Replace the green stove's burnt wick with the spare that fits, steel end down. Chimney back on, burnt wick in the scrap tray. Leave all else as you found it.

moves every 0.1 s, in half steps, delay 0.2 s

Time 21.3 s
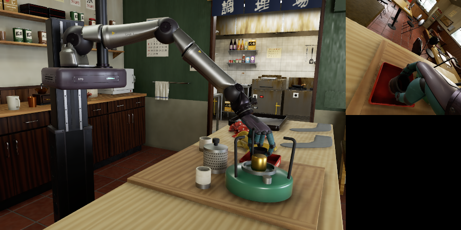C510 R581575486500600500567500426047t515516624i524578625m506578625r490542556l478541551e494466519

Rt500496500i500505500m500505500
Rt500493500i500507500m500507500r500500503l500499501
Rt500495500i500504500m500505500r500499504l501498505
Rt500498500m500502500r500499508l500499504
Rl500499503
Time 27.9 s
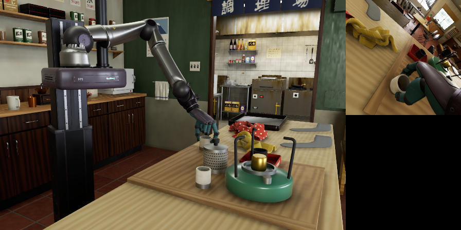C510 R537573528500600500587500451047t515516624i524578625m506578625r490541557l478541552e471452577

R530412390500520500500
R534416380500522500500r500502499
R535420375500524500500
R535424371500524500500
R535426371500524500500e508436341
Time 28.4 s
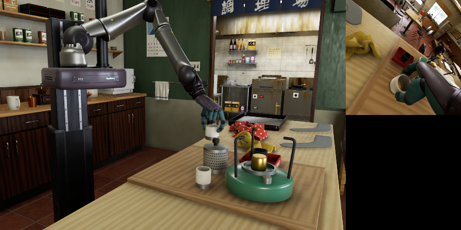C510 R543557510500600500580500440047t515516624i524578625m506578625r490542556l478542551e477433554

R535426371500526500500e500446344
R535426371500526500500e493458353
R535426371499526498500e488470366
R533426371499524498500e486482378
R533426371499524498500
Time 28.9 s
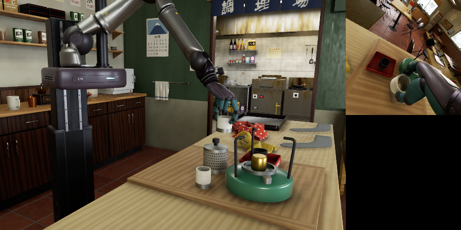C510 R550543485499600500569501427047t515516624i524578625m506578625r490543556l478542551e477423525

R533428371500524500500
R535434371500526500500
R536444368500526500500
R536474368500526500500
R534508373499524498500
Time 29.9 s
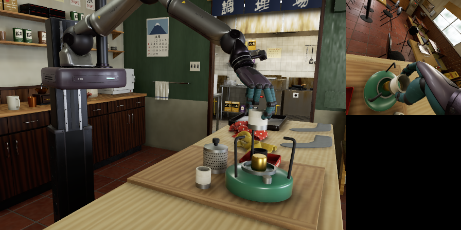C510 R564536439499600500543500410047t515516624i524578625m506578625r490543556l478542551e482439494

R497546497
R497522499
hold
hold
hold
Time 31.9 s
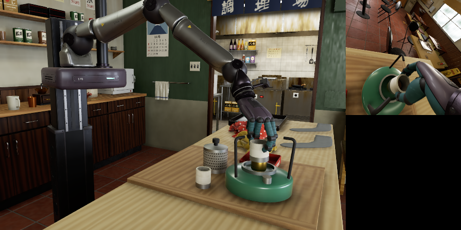C510 R564556437500600500541500409047t515516624i524578625m506578625r490543556l478542551e486452494

R496526502t501516497i499492499m500492498
Rt500505500i500497500m500497500
Rt500499500i500501500m500501500
Rt500497500i500503500m500503500
Rt500495500i500505500m500505500
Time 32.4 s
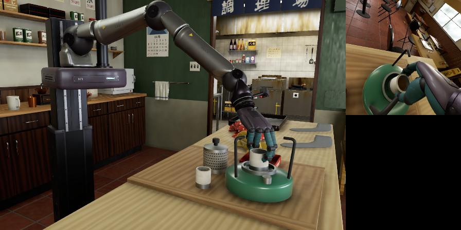C510 R565562437500600500541500409049t516515625i524579626m506579625r490543556l478542551e488456494

Rt500493500i500506500m500506500r500498504l500498504
Rt500495500i500504500m500504500l500499503
Rt500498500i500501500r500498507l501498506
Rr500500504l501500503
Rr500500502l500500503
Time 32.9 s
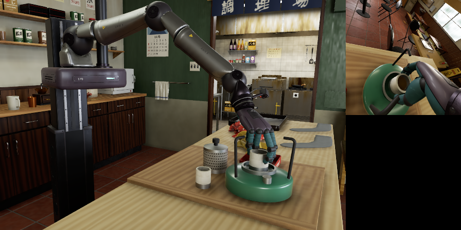C510 R564562437500600500541500409062t516508625i524585626m506585625r490541559l478540554e488456494

Rr500500502l500500502
Rr500500502
Rr500500502
Rr500500502l501500501
hold
R498494501
R498480501l500499501
R496460502
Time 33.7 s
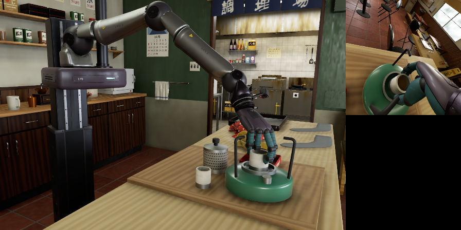C510 R564562437500600500541500409062t515508625i524585626m506585625r490541566l479540559e488456494

R494440502
R490428508t500505500i500495500m500494500e482444499
R477422529500496500500t500511500i500488500m500488500
R459426554500492500500t499506500i500493500m500492500
R441442581500486500500t500506499i499498499m500498499l500500499
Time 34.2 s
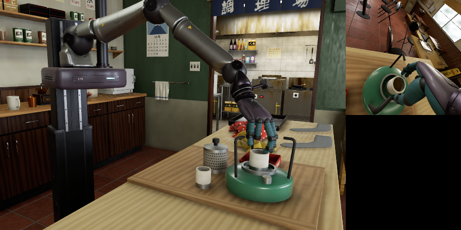C510 R564552438500600500542500409052t516513625i524580626m506580626r490541566l478539560e485447495

R427466600500484500500t500503500i500497500m500497500l501500500
R420490609500482500500t500503500i500497500m500497500
R417506613500482500500t500503500
R418514610500482500500t501512498i499494499m500494499r500500498l500501498
R420520605501484502500t500501500i500499500m500499500r500499500l500501500
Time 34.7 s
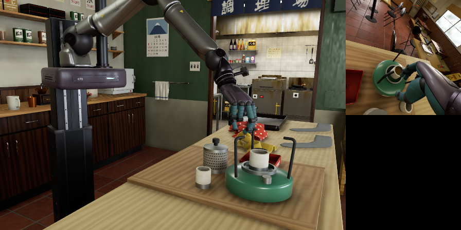C510 R551545456500600500551500414039t515519624i524574625m506573625r490541566l479539560e481430510

R431522589501486502500i500501500m500501500
R447522570500488500500r500500501l500500501
R466520542
R481516523
hold
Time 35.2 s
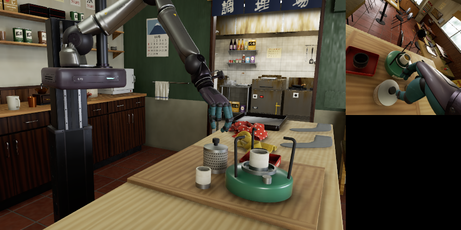C510 R539550473500600500559500419037t515521624i524573625m506573625r490540566l479539560e481428530

R494504502
hold
hold
hold
R497516503t500504500i500499500m500499500
R498534505501500502500t500509498i500497499m500496499r500500498l500500499
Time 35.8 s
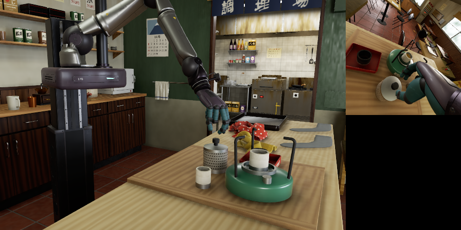C510 R538551474500600500559500419038t515521624i524573625m506573625r490540566l479539560e481429532

R498550505t500504500i500499500m500499500r499500500l500499500
R498552505t500508498i500496499m500496499r500500499l500500499
R496542502t500501501i500491501m500491501r500500501l500500501
R496528502t500501501i500490501m500490501
Rt500500501i500497500m500496500
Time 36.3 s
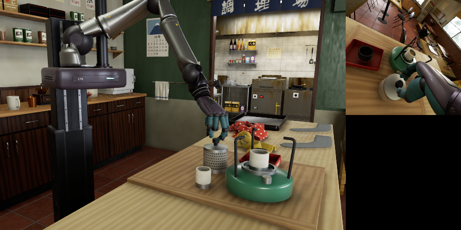C510 R538559474499600500559501419024t515529623i524568625m506568625r490540565l478539559e485437535

R496506502t500503500i500500499
Rt500504500
Rt501507498i499495499m500495499l501500499
Rt502517495i499489498m499490497r500500497l501500497
Rt502520493i498488497m499488496
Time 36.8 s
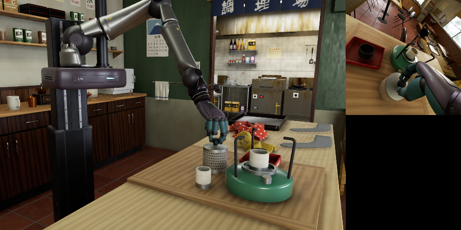C510 R538561475499600500559500419019t515530624i524564625m506563625r490540566l478539560e485439536

Rt502521493i498488497r500500497l501500497
Rt502522492m500489496r500500497l501500497
Rt503523491i498488496
Rm500489495r500500497l500500498
Rt503524491i498487496m499488495r500501497l500500498
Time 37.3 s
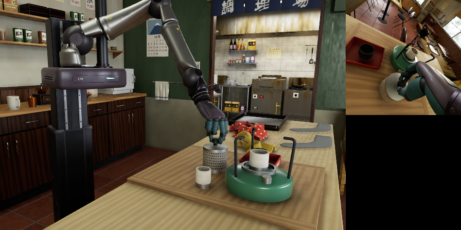C510 R538561474499600500559500419016t515531624i523562625m506561625r490540561l479539555e485439536

Rl500500498
R497494499t503525490i498487495r500501498l500501498
R499474498t503526490r500501498
R500446496t503527489i498486495m500488494l500501499
R508410488500502500500t503528489i498485495m500487494r499501499l500501499
R514380477497504499500t503529488i498484494m500486493r499501499e448400426
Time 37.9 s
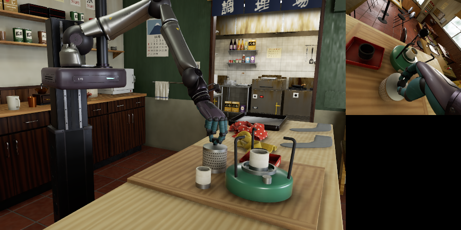C510 R538560474499600500559501419015t515531624i523562625m505560625r490541557l479540552e484436535

R524366464497506499500l500501499e439400411
R532360452496508500500r500501499
R540360444496508502500
R544364438494510502500
R549366434494510502500
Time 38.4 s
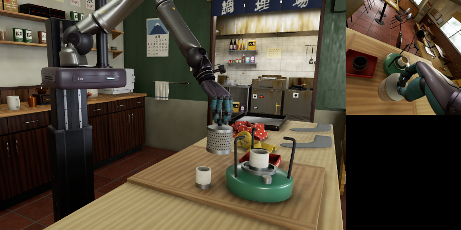C510 R543538469499600498556499417015t515531624i524561625m506560625r490543556l478542551e474419520

R551372429494512500500
R555378423494514500500
R559392417492514501500
R561424416492514501500
R559464419492514501500
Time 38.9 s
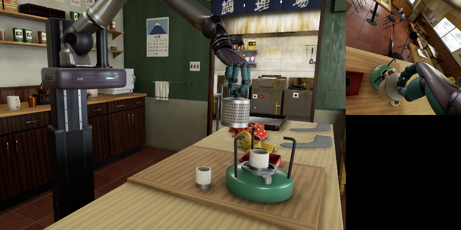C510 R553513455498600494550496413015t515531624i524561625m506560625r490543556l478542551e469415509

R549522430494512500500
R539574447496510502500
R522612465496506502500
R511626480
R503616492
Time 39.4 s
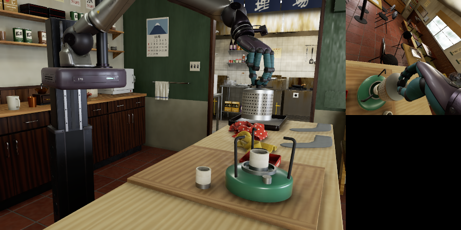C510 R564513441495599491542494410015t515531624i524561625m506560625r490543556l478542551e478428502

R499598498e530560494
R497582499e524552494
R496572500e521546493
R496554500
R496536502
